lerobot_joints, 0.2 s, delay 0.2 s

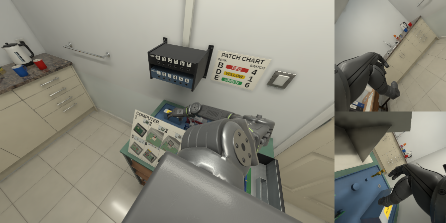R joints -47 49 30 88 112 -26 -85, 323 -569 140, 30 -21 -93, 91 34 22, 63, tips 13 1 105, 20 77 105, 5 77 105, -8 34 56, -18 33 50. L joints 13 53 -8 126 29 -65 26, 531 299 378, 41 8 -91, -90 15 -40, 28, tips 13 -11 91, 13 -67 92, 5 -36 62, -8 -34 55, -18 -33 50. Torso joints 921. Base. Head -60 46. Camera 93 -72 772, 35 -60 -72, -87 -50 0
{"right_j1.pos": -46.8, "right_j2.pos": 49.1, "right_j3.pos": 30.1, "right_j4.pos": 88.1, "right_j5.pos": 112.0, "right_j6.pos": -26.2, "right_j7.pos": -84.6, "right_grip.pos": 78, "right_thumb_x.pos": 12.9, "right_thumb_y.pos": 1.4, "right_thumb_z.pos": 104.5, "right_index_x.pos": 20.0, "right_index_y.pos": 76.9, "right_index_z.pos": 105.1, "right_middle_x.pos": 4.9, "right_middle_y.pos": 76.9, "right_middle_z.pos": 105.3, "right_ring_x.pos": -8.0, "right_ring_y.pos": 34.2, "right_ring_z.pos": 55.6, "right_little_x.pos": -17.9, "right_little_y.pos": 32.7, "right_little_z.pos": 49.8, "left_j1.pos": 13.2, "left_j2.pos": 53.2, "left_j3.pos": -8.1, "left_j4.pos": 126.3, "left_j5.pos": 29.3, "left_j6.pos": -64.6, "left_j7.pos": 26.4, "left_grip.pos": 35, "left_thumb_x.pos": 13.3, "left_thumb_y.pos": -11.1, "left_thumb_z.pos": 91.0, "left_index_x.pos": 12.9, "left_index_y.pos": -67.2, "left_index_z.pos": 91.8, "left_middle_x.pos": 5.4, "left_middle_y.pos": -36.2, "left_middle_z.pos": 62.4, "left_ring_x.pos": -8.3, "left_ring_y.pos": -34.1, "left_ring_z.pos": 55.2, "left_little_x.pos": -18.0, "left_little_y.pos": -32.5, "left_little_z.pos": 50.3, "t1.pos": 920.5, "forward.pos": 0.0, "left.pos": 0.0, "turn_left.pos": 0.0, "pan.pos": -60.2, "tilt.pos": 45.8}

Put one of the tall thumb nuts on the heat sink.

{"right_j1.pos": -38.0, "right_j2.pos": 60.5, "right_j3.pos": 12.4, "right_j4.pos": 82.9, "right_j5.pos": 110.7, "right_j6.pos": -22.9, "right_j7.pos": -65.0, "right_grip.pos": 46, "right_thumb_x.pos": 13.0, "right_thumb_y.pos": 14.7, "right_thumb_z.pos": 104.6, "right_index_x.pos": 20.0, "right_index_y.pos": 62.2, "right_index_z.pos": 105.1, "right_middle_x.pos": 4.9, "right_middle_y.pos": 63.6, "right_middle_z.pos": 105.4, "right_ring_x.pos": -8.0, "right_ring_y.pos": 34.2, "right_ring_z.pos": 55.7, "right_little_x.pos": -17.5, "right_little_y.pos": 32.8, "right_little_z.pos": 49.3, "left_j1.pos": 13.4, "left_j2.pos": 53.2, "left_j3.pos": -8.2, "left_j4.pos": 126.1, "left_j5.pos": 29.3, "left_j6.pos": -64.6, "left_j7.pos": 26.3, "left_grip.pos": 35, "left_thumb_x.pos": 12.5, "left_thumb_y.pos": -10.5, "left_thumb_z.pos": 91.1, "left_index_x.pos": 12.7, "left_index_y.pos": -67.3, "left_index_z.pos": 91.8, "left_middle_x.pos": 5.4, "left_middle_y.pos": -36.2, "left_middle_z.pos": 62.5, "left_ring_x.pos": -8.3, "left_ring_y.pos": -34.1, "left_ring_z.pos": 55.2, "left_little_x.pos": -17.8, "left_little_y.pos": -32.5, "left_little_z.pos": 50.4, "t1.pos": 920.5, "forward.pos": -0.1, "left.pos": 0.1, "turn_left.pos": 0.0, "pan.pos": -60.1, "tilt.pos": 45.8}
